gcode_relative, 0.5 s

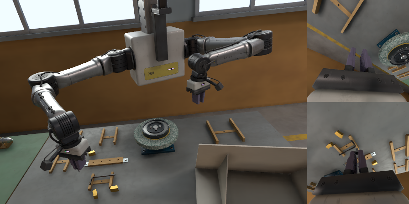R 498 -496 112, 0 0 -100, -59 -81 0, 8. L 400 50 180, 0 0 -100, 21 -98 0, 16. Base. Camera 1073 -371 627, -83 26 -49, 34 94 -9

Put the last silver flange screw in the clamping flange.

T1 G91 G1 X-38.8 Y106.3 Z13.3 A-0.1 B0.0 C20.3 S0.0
